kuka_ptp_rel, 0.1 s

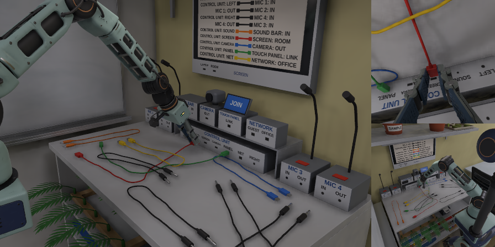R joints -26 52 -13 88 -4 8 23, 723 162 872, 57 1 -82, -1 100 1, 19. Torso joints 368. Base. Camera -4 -707 1309, 59 74 -32, 78 -62 0

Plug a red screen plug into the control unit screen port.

PTP_REL {A1 0.22, A2 0.14, A3 0.13, A4 -0.19, A5 -0.02, A6 -0.01, A7 -0.11}
GRIP(0.5)
